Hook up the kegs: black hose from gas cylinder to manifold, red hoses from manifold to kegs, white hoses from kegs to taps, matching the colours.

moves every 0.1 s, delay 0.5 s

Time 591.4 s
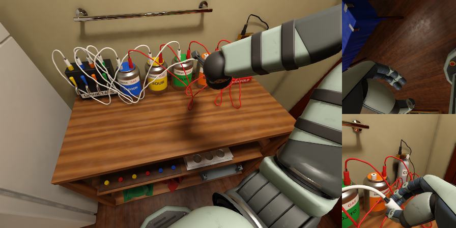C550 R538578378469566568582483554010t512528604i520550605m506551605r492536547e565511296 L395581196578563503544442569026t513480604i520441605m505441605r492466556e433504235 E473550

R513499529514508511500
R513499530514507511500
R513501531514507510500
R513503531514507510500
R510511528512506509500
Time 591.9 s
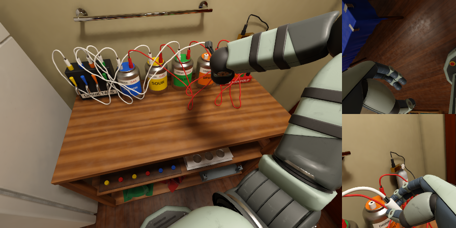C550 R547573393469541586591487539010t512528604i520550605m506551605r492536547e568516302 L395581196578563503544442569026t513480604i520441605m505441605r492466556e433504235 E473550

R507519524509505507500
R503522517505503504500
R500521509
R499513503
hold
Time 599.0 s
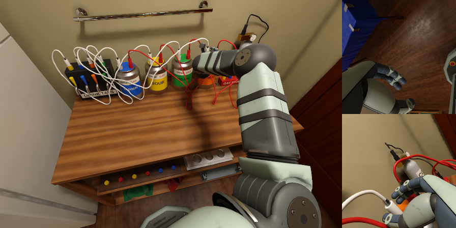C550 R549585433479508597598503521027t512519604i520558605m506558605r492534555e550544328 L395581196578563503544442569026t513480604i520441605m505441605r492466556e433504235 E473550

R499488499t501512497i499495499m499495499r500500498
R499484498t500501500i500499500m499500500r500501500
R500485498t500497501i500501501m500500501r500500501
R500490498t500493502i500502501r500500501
R500496499t500494501
hold
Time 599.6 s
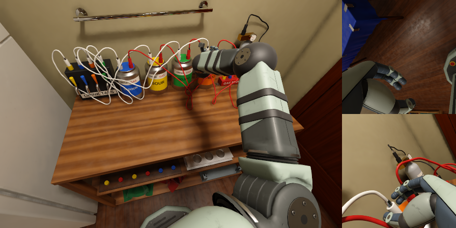C550 R549584432479509597598500522023t512522604i520557605m506558605r492534555e550543328 L395581196578563503544442569026t513480604i520441605m505441605r492466556e433504235 E473550

Rt500501500i500497499m500498499
Rt501506500i500493500m500494500
Ri500494500
Rt500505500i500495500m500495500
Rt500505500i500494500m500494500
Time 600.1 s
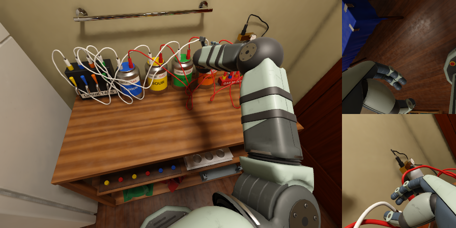C550 R548578432479509597598500521022t512522605i520556606m505557606r492534556e550540326 L395581196578563503544442569026t513480604i520441605m505441605r492466556e433504235 E473550

Rt500504500i500494500m500494500
Rt500505500i500494500m500494500
Rt500505500i500493499m500499500
Rt500506499i500493498
Rt500505499i500495499m499497499
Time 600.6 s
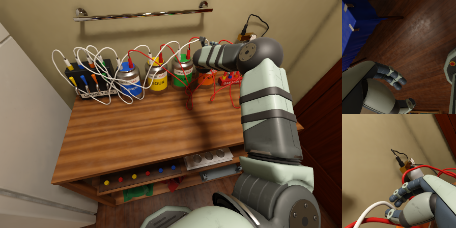C550 R548578432479509597598500522011t513527605i520550606m506551606r492534556e550540326 L395581196578563503544442569026t513480604i520441605m505441605r492466556e433504235 E473550

Rt501513495i497493497m499491496r500500499
Rt501522491i496489495m499487494r500500497
Rt501519493i497492497m499489495
R501500499t501516495i498494498m499492496
R501501500t501517495m499492496r500500498
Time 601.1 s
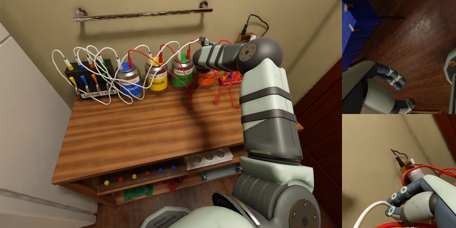C550 R548578432479509597598500522003t513530606i521543606m506548607r492534556e550540327 L395581196578563503544442569026t513480604i520441605m505441605r492466556e433504235 E473550

R501505500t501518494i497493497m499491496r500500498
R501509500r500500498
R501512499500500500500t501520493i496491497m499490495r500500498
R501515500t502522492i496489496m499488494r500500498
R502518501t502525490i496488495m499487493r500500498
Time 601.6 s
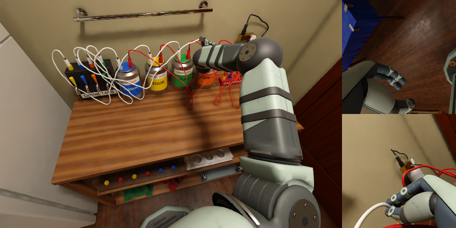C550 R548578432479509597598500521002t513529605i521541605m505545606r492534553e550540327 L395581196578563503544442569026t513480604i520441605m505441605r492466556e433504235 E473550

R502520501t502527488i496488494m499486492r500501498
R501523501t502529487i494487494m502485492
R501525501m501484491r500501499
R501525501i494484493r500501499
R501526501
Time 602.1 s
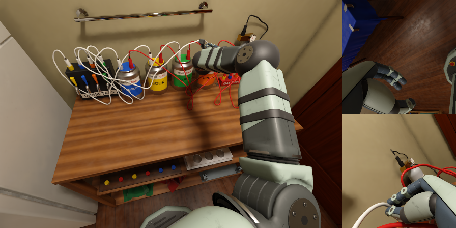C549 R549579433479506597598500521002t513530605i521542606m505546607r492534550e550542329 L395581196578563503544442569026t513480604i520441605m505441605r492466556e433504236 E473550

Rr500501499
R501525502
hold
R501524502
R501519501
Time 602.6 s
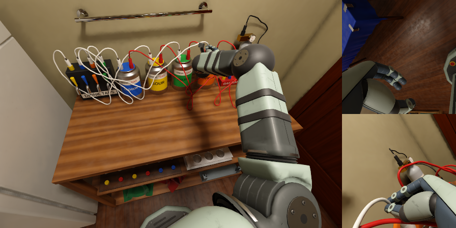C549 R549582434479505598598499521001t517532605i521544606m506548607r492535548e549545330 L395582197578563503544442568026t513480604i520441605m505441605r492466556e433504237 E473550

R500513500
R499508500
R498502499
R498497498
R497493497t498525488
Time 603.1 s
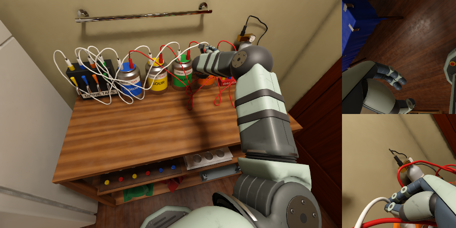C549 R549582434479504598598499521001t518533605i520544606m506549607r492536547e549546331 L395582197578563503544442568026t513480604i520441605m505441605r492466556e433504237 E473550

R497492497t497517492i498490496m499489493r500499502
R497492497t496500498i500504499m500501497r500499504
R496492497t495488499i500514500m501509498r500498508
Rt495486500i500515499m501510499
R497495496i499512498m501508499
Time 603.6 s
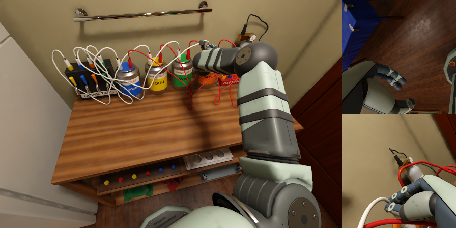C550 R549581433479508597598499521001t518533605i520545606m505548607r492536547e550543328 L395581196578563503544442569026t513480604i520441605m505441605r492466556e432504235 E473550

Rt499494500i500504499r500500502
Rt500498500m500501500
Rt500499500m500499500
R501500499i500499500
R501500499
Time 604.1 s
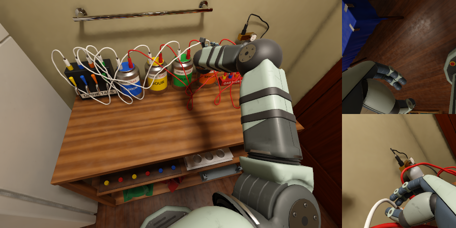C550 R549579432479509597598500521018t513525604i520555606m505556605r492534554e550541327 L395581196578563503544442569026t513480604i520441605m505441605r492466556e433504235 E473550

hold
hold
Rt500501500
R501499499
R501499496
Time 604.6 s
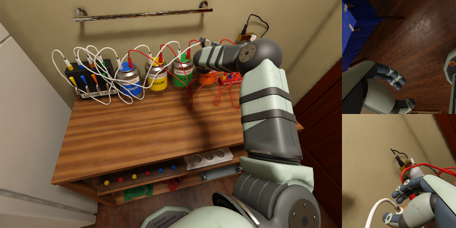C550 R549579432479509597598500522027t512519604i520559605m506559605r492534556e550541327 L395581196578563503544442569026t513480604i520441605m505441605r492466556e433504235 E473550

R502499491
R504500483
R506500476
R507503471e511489493
R507506467
R507508468
R506507473
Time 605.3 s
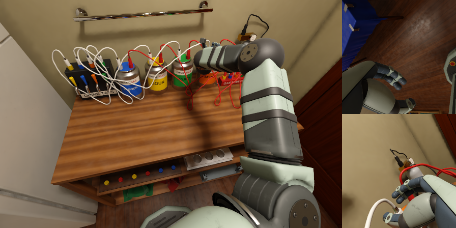C550 R549579431479509597598500522026t512520604i520559605m506559605r492534556e552540326 L395581196578563503544442569026t513480604i520441605m505441605r492466556e433504235 E473550

R504505481
R502502491
hold
hold
hold
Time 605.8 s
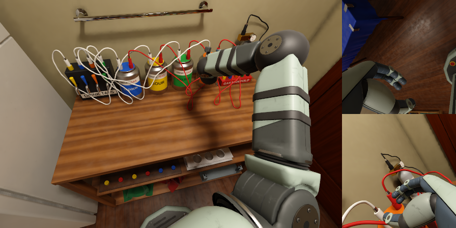C550 R553582417479509597598500522026t512520604i520559605m506559605r492534556e559535323 L395581196578563503544442569026t513480604i520441605m505441605r492466556e433504235 E473550

hold
R500499498
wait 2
R500499499
hold
R500498497
R500494489
